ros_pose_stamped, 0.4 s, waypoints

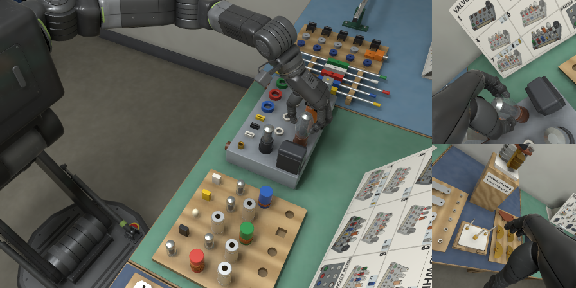R 444 -352 247, 0 0 -100, 98 -19 0, 96, tips 15 -12 123, 21 106 124, 4 106 125, -13 107 122, -28 104 102. L 603 386 122, 0 0 -100, -100 -9 0, 35, tips 14 -22 124, 24 -70 125, 6 -72 125, -10 -43 56, -22 -42 51. Base. Camera 773 -259 807, -35 54 -77, 84 54 -1
right_pose: {position: {x: 0.4438, y: -0.3522, z: 0.2473}, orientation: {x: -0.773, y: -0.635, z: -0.001, w: 0.001}}
right_gripper: {position: 0.0960}
right_thumb: {thumb_x: 0.0150, thumb_y: -0.0120, thumb_z: 0.1231}
right_index: {index_x: 0.0211, index_y: 0.1056, index_z: 0.1242}
right_middle: {middle_x: 0.0039, middle_y: 0.1062, middle_z: 0.1253}
right_ring: {ring_x: -0.0126, ring_y: 0.1067, ring_z: 0.1216}
right_little: {little_x: -0.0282, little_y: 0.1044, little_z: 0.1022}
left_pose: {position: {x: 0.6031, y: 0.3860, z: 0.1216}, orientation: {x: 0.737, y: -0.676, z: 0.003, w: 0.000}}
left_gripper: {position: 0.0346}
left_thumb: {thumb_x: 0.0140, thumb_y: -0.0216, thumb_z: 0.1238}
left_index: {index_x: 0.0238, index_y: -0.0703, index_z: 0.1253}
left_middle: {middle_x: 0.0063, middle_y: -0.0721, middle_z: 0.1254}
left_ring: {ring_x: -0.0103, ring_y: -0.0428, ring_z: 0.0561}
left_little: {little_x: -0.0218, little_y: -0.0419, little_z: 0.0509}
base: {forward: 0.0000, left: 0.0000, turn_left: 0.000}

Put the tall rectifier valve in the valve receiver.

right_pose: {position: {x: 0.4435, y: -0.3523, z: 0.2476}, orientation: {x: -0.773, y: -0.635, z: -0.001, w: 0.001}}
left_pose: {position: {x: 0.6031, y: 0.3858, z: 0.1230}, orientation: {x: 0.737, y: -0.675, z: 0.000, w: 0.001}}
left_gripper: {position: 0.0200}
left_thumb: {thumb_x: 0.0168, thumb_y: -0.0428, thumb_z: 0.1186}
left_index: {index_x: 0.0218, index_y: -0.0584, index_z: 0.1223}
left_middle: {middle_x: 0.0055, middle_y: -0.0608, middle_z: 0.1216}
left_ring: {ring_x: -0.0104, ring_y: -0.0431, ring_z: 0.0561}
left_little: {little_x: -0.0213, little_y: -0.0414, little_z: 0.0512}
base: {forward: -0.0001, left: 0.0003, turn_left: 0.000}
